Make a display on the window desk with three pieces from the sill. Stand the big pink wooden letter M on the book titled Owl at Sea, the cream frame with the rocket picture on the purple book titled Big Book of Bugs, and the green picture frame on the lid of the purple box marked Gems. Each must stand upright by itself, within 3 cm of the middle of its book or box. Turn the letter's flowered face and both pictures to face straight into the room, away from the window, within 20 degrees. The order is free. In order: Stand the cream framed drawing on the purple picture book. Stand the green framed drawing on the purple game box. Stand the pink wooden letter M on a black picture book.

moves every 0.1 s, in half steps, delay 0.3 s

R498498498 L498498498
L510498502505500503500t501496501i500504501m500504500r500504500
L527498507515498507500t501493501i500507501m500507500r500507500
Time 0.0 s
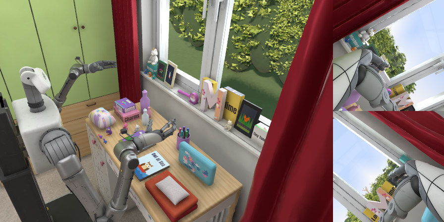C533 R498666483533486593592482464104t509490633i525612635m507613635r489613631e437754408 L406657632582483446444497417104t509510633i525388635m507387635r489387631e302735609

L543498510524496511500t501491500i500509500m500510500r500510500
L555498513530496514500t502490500i500510500m500510500r500510500
L560498516532496514500t502490500i500510500m500511500r500510500
L560498516534496515500t502490500i500510500m500511500r500510500
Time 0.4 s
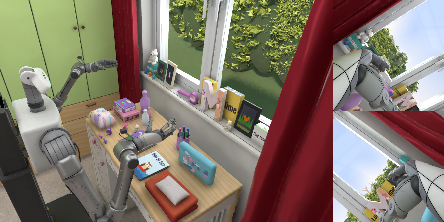C533 R498666483533486593592482464104t509490633i525612635m507613635r489613631e437754408 L411657633583493445445503416091t510502634i525396636m506395635r489394631e305731613

L560496516533494517500t502490500i500510500m500511500r500511500
L560496516533494517500t500496500i500501500m500501500r500505500
L562498516533494517500t501483498i500508499m500505499r500505500
L562498514533494517500t500499500i500502500m500503500r500502500
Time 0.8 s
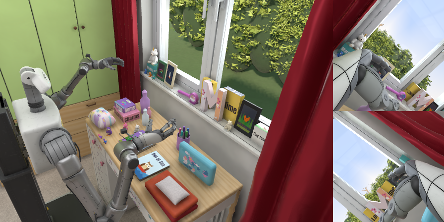C533 R498666483533486593592482464104t509490633i525612635m507613635r489613631e437754408 L427658638584519449446519418062t512488634i525410636m506410635r489410631e312721621

L562498514536494515500t500501500i500500499m500501500r500502500
L562498514536494515500t499505501i500499500m500501501
L563498512534496515500t500501500i500501500m500501500
L561498512534496515500
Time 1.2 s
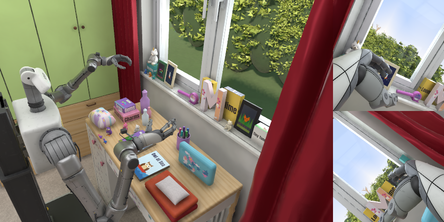C533 R498666483533486593592482464104t509490633i525612635m507613635r489613631e437754408 L441659642582541460446534423057t513485634i525412635m506412635r489412631e321710627

L563498512534494515500
L563500512533494517500
L563500510533494517500
L563500510534494515500
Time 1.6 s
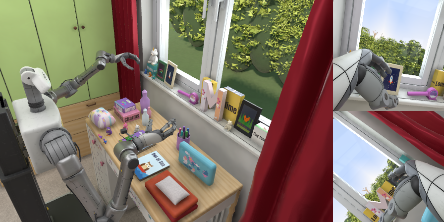C533 R498666483533486593592482464104t509490633i525612635m507613635r489613631e437754408 L453660646578557473444544430056t513485634i525413635m506413635r489412631e333701630

L565500511534496515500
L563500512534496515500
L563500510536494515500
L565500511536494515500
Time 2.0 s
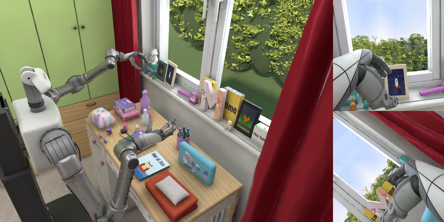C533 R498666483533486593592482464104t509490633i525612635m507613635r489613631e437754408 L469661650569572494439554443056t513485634i525413635m506413635r489412631e346693631

L565502511534496515500
L563502510534496515500
L555502509530496512500
L542502506523496509500
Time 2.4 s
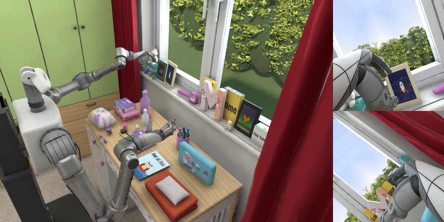C533 R498666483533486593592482464104t509490633i525612635m507613635r489613631e437754408 L483662654560579516433560455056t513485634i525413635m506413635r489412631e360687628

L526500503515498505500
hold
hold
hold
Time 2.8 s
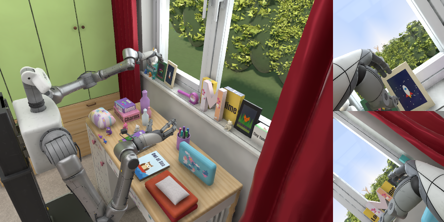C533 R498666483533486593592482464104t509490633i525612635m507613635r489613631e437754408 L491663656554579528430561463056t513485634i525413635m506413635r489412631e369683625

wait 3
L496498499
hold
hold
L502498500
L522498511
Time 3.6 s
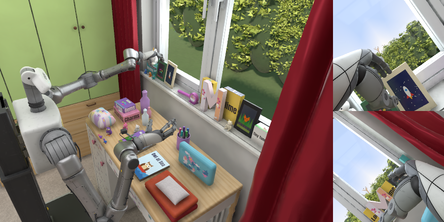C533 R498666483533486593592482464104t509490633i525612635m507613635r489613631e437754408 L491663656555579529430562463056t513485634i525413635m506413635r489412631e369683625

L546498523
L563498533
L570498536
L570500536502502498500
L565506533
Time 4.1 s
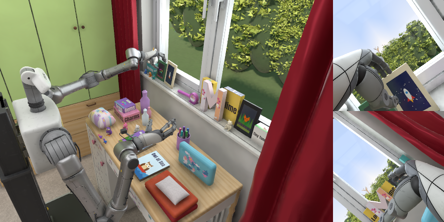C533 R498666483533486593592482464104t509490633i525612635m507613635r489613631e437754408 L498663660554579528430561463056t513485634i525413635m506413635r489412631e378679621

L540518522
L516530509
L503536505
L498532502
